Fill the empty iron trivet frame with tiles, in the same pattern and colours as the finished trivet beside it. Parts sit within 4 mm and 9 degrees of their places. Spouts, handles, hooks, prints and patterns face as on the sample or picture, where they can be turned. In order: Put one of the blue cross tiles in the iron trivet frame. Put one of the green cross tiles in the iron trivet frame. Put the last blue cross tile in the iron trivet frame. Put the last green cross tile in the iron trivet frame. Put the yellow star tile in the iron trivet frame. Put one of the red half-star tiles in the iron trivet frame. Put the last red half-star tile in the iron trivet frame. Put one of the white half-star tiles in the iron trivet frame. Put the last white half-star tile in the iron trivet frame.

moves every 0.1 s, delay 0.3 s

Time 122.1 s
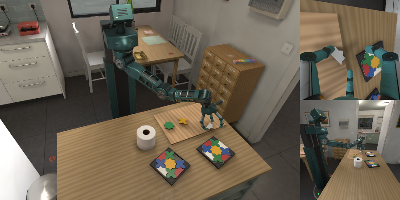C540 R610715449536588468477476406090t500446653i546527652m453527653e532677486

R499500499
R500500500
hold
hold
R498504501t500501500i499499500
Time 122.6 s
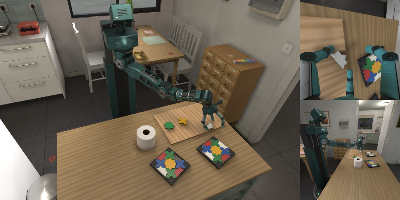C540 R612716450538588470480476405090t500446653i546527652m453527653e533676486

R496508503t500507500i494497500m506497500
R497511503t500512500i490494500m510494500
R498511502t500512500i490494500m510494500
R499508501t500512500i490494500m510494500
R500504500500501500500t500512500i490494500m511494500
R500501500t500502500i498499500m502499500
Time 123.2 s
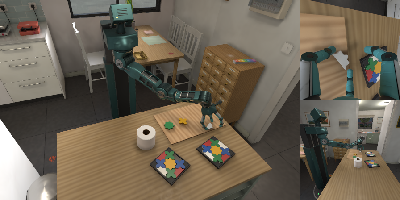C540 R611719451538588470480476405075t500454653i540523653m459523653e532680487

Rt500505498i494497498m506496498
Rt500507497i492495497m510494496
Rt500510497i489494496m512493496
Ri492496498
Rt500509498i495497499
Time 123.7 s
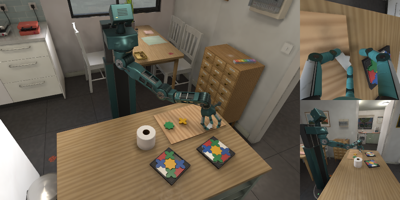C540 R610721451537588470479476405055t500464652i530517652m468519652e531681487

R500497500i498499500
R499494499
R497488497500502500500
R493484494500506500500
R485482488500511500500
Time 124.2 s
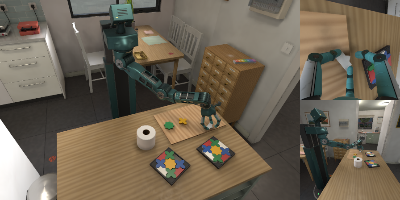C540 R610720451537588470479476405046t500465652i520512649m468518652e531681487

R478483482500516501500
R473486476500520501500
R470491473500523500500
R468494472500524500500
R468495472500525500500
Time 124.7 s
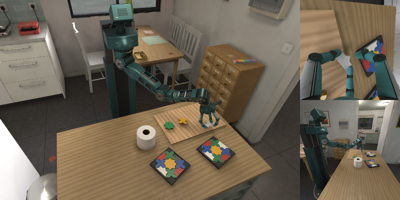C540 R603711444530588463461476411046t500465652i520512649m468518652e528683485

R468497472500525500500
R468498471500524500500
R468499471500524500500
R468499471499525500500
R469500471499525501500
